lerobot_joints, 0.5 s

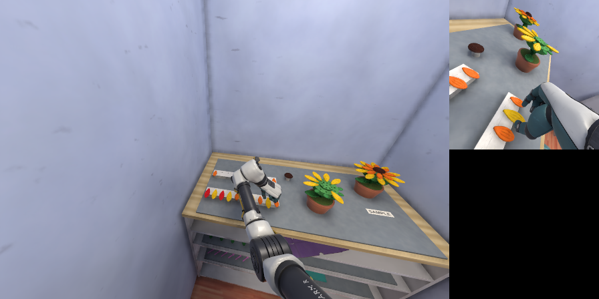R joints 42 -1 57 -39 -105 106, 552 -329 78, 10 -4 -99, -36 -93 0, 18, tips 15 23 125, 16 70 125, 6 43 74, -10 40 66, -22 39 59. Torso joints 393. Base. Head -10 31. Camera 88 -18 678, 84 -15 -53, -17 -99 0
{"j1.pos": 42.4, "j2.pos": -1.5, "j3.pos": 57.1, "j4.pos": -39.1, "j5.pos": -105.2, "j6.pos": 105.6, "grip.pos": 19, "thumb_x.pos": 14.9, "thumb_y.pos": 23.3, "thumb_z.pos": 124.5, "index_x.pos": 15.5, "index_y.pos": 70.4, "index_z.pos": 125.4, "middle_x.pos": 5.9, "middle_y.pos": 43.0, "middle_z.pos": 73.8, "ring_x.pos": -9.9, "ring_y.pos": 39.9, "ring_z.pos": 66.0, "little_x.pos": -21.7, "little_y.pos": 38.8, "little_z.pos": 59.2, "t1.pos": 393.4, "forward.pos": 0.0, "left.pos": 0.0, "turn_left.pos": 0.0, "pan.pos": -9.9, "tilt.pos": 30.9}

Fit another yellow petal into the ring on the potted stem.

{"j1.pos": 42.1, "j2.pos": -1.6, "j3.pos": 55.8, "j4.pos": -38.8, "j5.pos": -104.4, "j6.pos": 107.1, "grip.pos": 11, "thumb_x.pos": 14.9, "thumb_y.pos": 30.2, "thumb_z.pos": 123.5, "index_x.pos": 15.5, "index_y.pos": 64.4, "index_z.pos": 124.4, "middle_x.pos": 5.9, "middle_y.pos": 43.0, "middle_z.pos": 71.8, "ring_x.pos": -9.9, "ring_y.pos": 39.9, "ring_z.pos": 64.0, "little_x.pos": -20.7, "little_y.pos": 39.9, "little_z.pos": 57.2, "t1.pos": 393.4, "forward.pos": 0.0, "left.pos": 0.1, "turn_left.pos": 0.0, "pan.pos": -9.8, "tilt.pos": 30.9}
